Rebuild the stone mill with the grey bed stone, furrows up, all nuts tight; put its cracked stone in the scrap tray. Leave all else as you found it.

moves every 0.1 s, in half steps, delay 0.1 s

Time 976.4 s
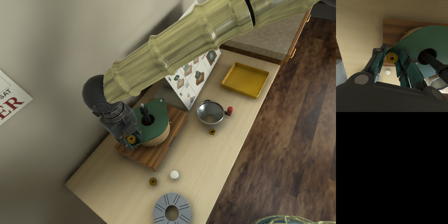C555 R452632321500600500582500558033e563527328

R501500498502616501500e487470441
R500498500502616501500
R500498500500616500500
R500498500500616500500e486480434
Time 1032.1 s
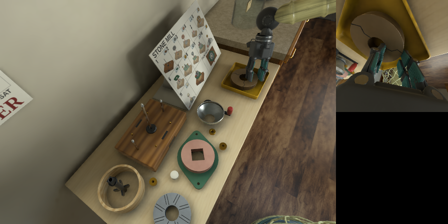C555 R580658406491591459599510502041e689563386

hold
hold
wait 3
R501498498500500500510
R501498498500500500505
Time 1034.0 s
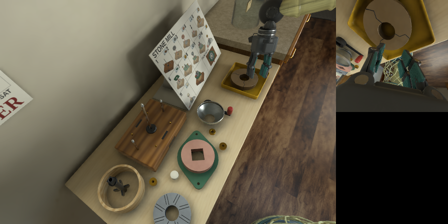C555 R576647397491591459599510502046e690558384

R447468411e470462495
R447472409e464462495
R445478411499502502500e459462495
R443482410e453462495
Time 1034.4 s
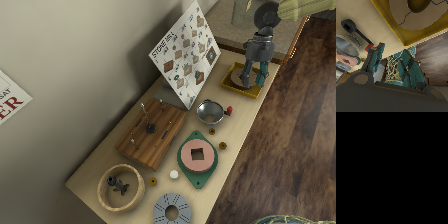C555 R564640378491591460599510502046e682549383

R443486410e445462495
R443490410e439462493
R441494409498502499500e433464493
R441500409e427466493
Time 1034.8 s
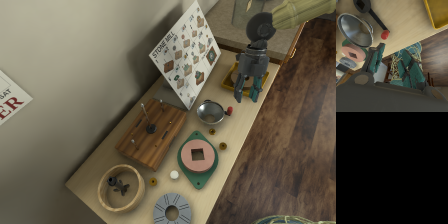C555 R552638358491591460600510501046e668540381

R439502411e425466491
R439506411e421470489
R439508411499502502500e418472486
R440510411e417474484
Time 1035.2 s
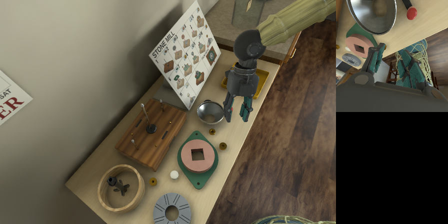C555 R539639338491591460600510500046e650532378

R440510411e414476480
R440510411e411480477
R440512411e409482475
R440514411e407484470
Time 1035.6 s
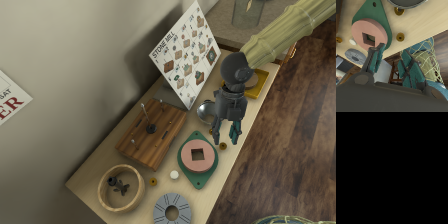C555 R526642319491591460600510500046e630527372

R440514411e408486466
R440512411499502502500e409488464
R440514411e408490460
R440514411e410492454
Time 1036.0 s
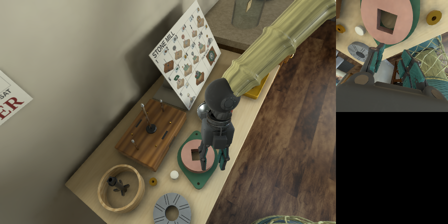C555 R514645299491591460600510499046e609523363

R441514409e410496452
R443514410e414498449
R443514410e417500446
R444516413e419504444
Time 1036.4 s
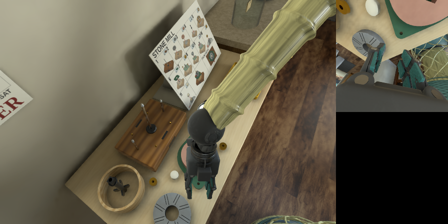C555 R502648279491591460600510499046e590523351

R451516423e430506450
R463518444
R479514468
R491506489
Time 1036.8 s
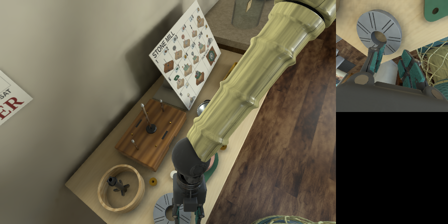C555 R494652267491591460600510499046e577524342

hold
hold
hold
R497518501
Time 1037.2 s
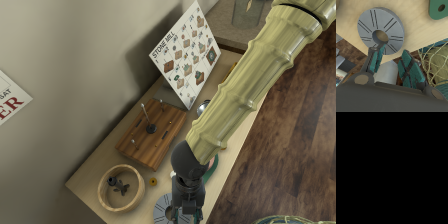C555 R494652266490591460599510499046e577524342

R494532504
R495536503
R497528501
R500514500
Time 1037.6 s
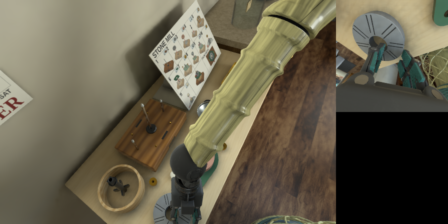C555 R493659267490591460599510499046e573528342

hold
hold
R501502498500500500482
hold
hold
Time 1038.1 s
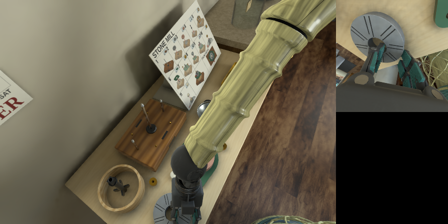C555 R493659267490591459599511499043e573528342

R500502500
hold
hold
R500484500
R499464504e519486506
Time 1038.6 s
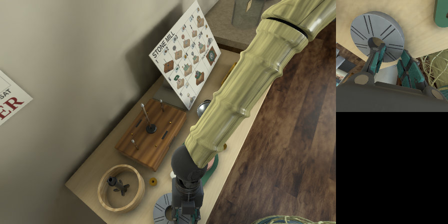C555 R493659267490591459599511499041e574527342

R493440521502504501500e536478514
R488424542501508503500e549472518
R483418560501510503500e556470520
R480416569501512503500
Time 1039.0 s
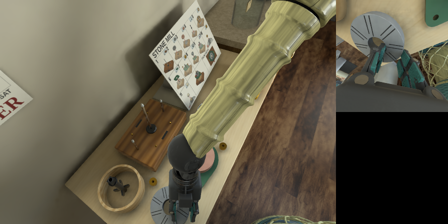C555 R491646273489591460599510495041e583522346

R478414568501514503500
R478410568501514503500
R478410567502516501500e549478512
R478412567502516501500e548480509
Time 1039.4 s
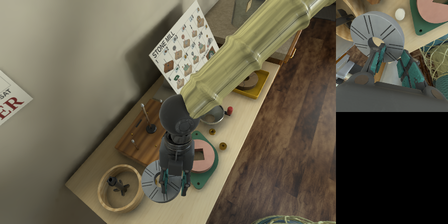C555 R486627289485591462598510485041e595516349

R478412568501518503500
R478412568501518503500
R478418573501520503500
R476428581501522503500e530488505
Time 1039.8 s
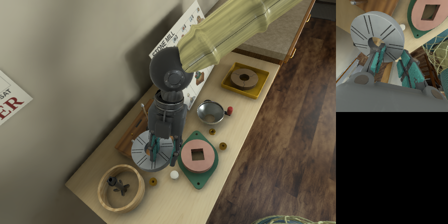C555 R482609304481592465595509472041e603512348

R473444590499522504500
R471460596499520504500
R474484593501518503500
R477506579501516503500e496518518
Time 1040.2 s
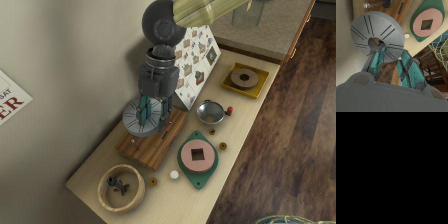C555 R476599324474591467590509456041e606513351

R485530552
R493550527
R497570510
R498584499e479526514
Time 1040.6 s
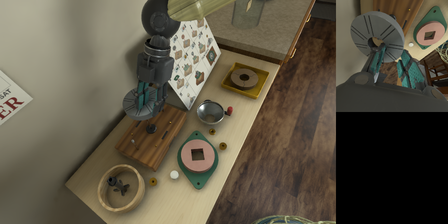C555 R473608335472591468587510452041e603518355

R501594496e478532516
R503596499e476534515
R502592501e474532515
R501582498e475530513
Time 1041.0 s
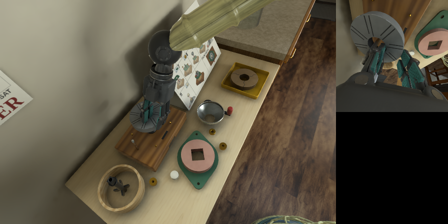C555 R473629335472591469587510452041e597526359

R498562499e479526508
R497542503e484520505
R497518501e491508501
R500502500e498500499
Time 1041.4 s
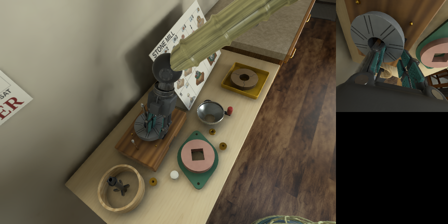C555 R472643335473591469587509452041e593531361

hold
R503494499501502503500
hold
hold
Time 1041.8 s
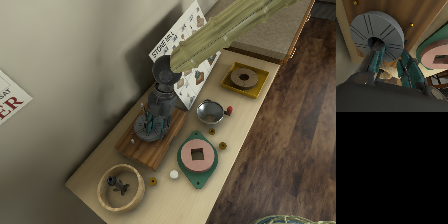C555 R472643335472591469587510451041e593531361

R500494500
hold
hold
R500494500
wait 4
R500496500503500503500
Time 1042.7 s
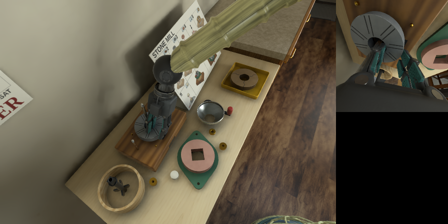C555 R472642335472591469587510451041e593531361

R497500501
R500504500
R500506500
R500506500
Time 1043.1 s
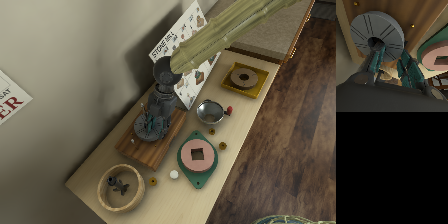C555 R472644335471591470587511451041e592531360

R501506498
R501508498
R500508500
R500496500
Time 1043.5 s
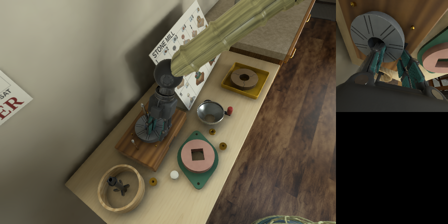C555 R472646335471591470586511451041e591532360

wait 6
R502498501
R500504500500500500510
R500504500500500500505
hold
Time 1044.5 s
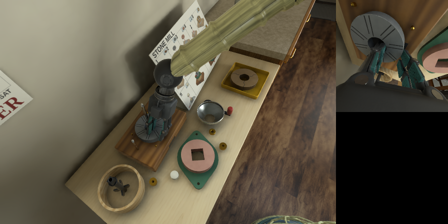C555 R472646335471591470586511451048e591532360

hold
R499500497
R499486497
R501468498
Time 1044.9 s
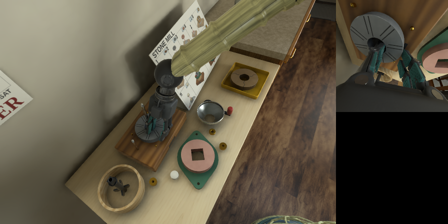C555 R472645335471591470586511451045e592531360

R508456494500498500500
R521454486500496500500
R547466473501492498500e542472501
R571478462501486498500e553472507
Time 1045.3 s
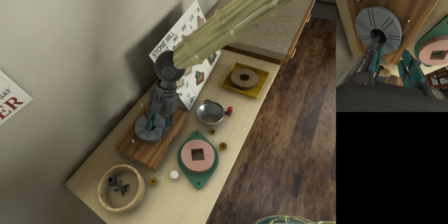C555 R477636332472591469588511453046e598525359

R589488453501478498500e560476511
R598494452501470498500e560486517
R601512455501460496500e554506528
R599528461499454496500e544526539
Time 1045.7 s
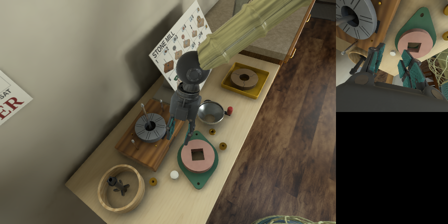C555 R498635322480592465596511474046e611522363

R592544463497456497500
R584552462497464497500
R563550468497476497500
R537538478498488499500
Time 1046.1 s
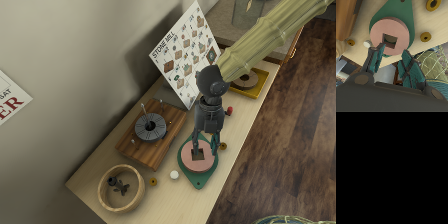C555 R515646315491591460600509500046e616528369

R516522488498496499500
hold
hold
hold
R500500500
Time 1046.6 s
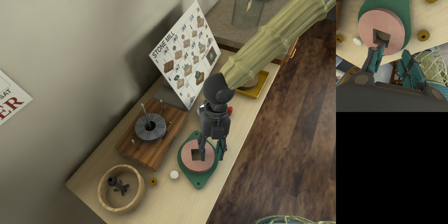C555 R517648313492591459600509501046e616529370

hold
hold
R500502500e501506504
Re501506504
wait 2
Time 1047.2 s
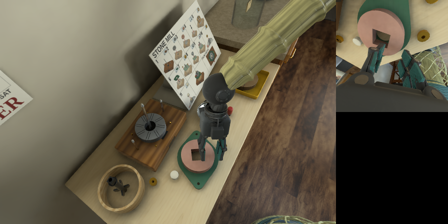C555 R517649314492591459600509501046e616529371

hold
R502516501500498500500
R502532501501496498500
R500534500
